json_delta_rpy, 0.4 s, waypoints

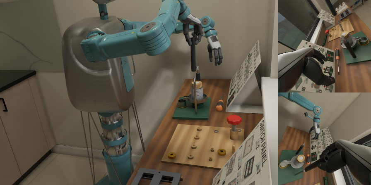R 458 -69 385, 0 0 -100, 80 60 0, 12, tips 15 32 124, 24 60 125, 6 59 125. L 587 190 203, 0 0 -100, -33 94 0, 58, tips 15 -10 125, 24 -83 125, 7 -83 126. Base. Camera 380 -1303 680, -14 91 -39, 99 10 -12

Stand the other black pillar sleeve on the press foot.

{"right": {"position": {"x": 1.6, "y": -0.1, "z": -38.5}, "rotation": {"roll": 0.0, "pitch": -0.1, "yaw": 0.0}, "grip": 0.00, "thumb": {"thumb_x": 0.9, "thumb_y": 12.9, "thumb_z": -4.2}, "index": {"index_x": -1.3, "index_y": -7.6, "index_z": -2.3}, "middle": {"middle_x": 0.4, "middle_y": -5.7, "middle_z": -2.3}}, "left": {"position": {"x": -0.2, "y": 0.1, "z": 0.0}, "grip": 0.61, "thumb": {"thumb_x": -0.2, "thumb_y": 0.3, "thumb_z": 0.0}, "index": {"index_x": -0.1, "index_y": 0.4, "index_z": -0.1}, "middle": {"middle_x": 0.0, "middle_y": -0.2, "middle_z": 0.0}}, "base": {"forward": -0.2, "left": -0.2, "turn_left": 0.0}}
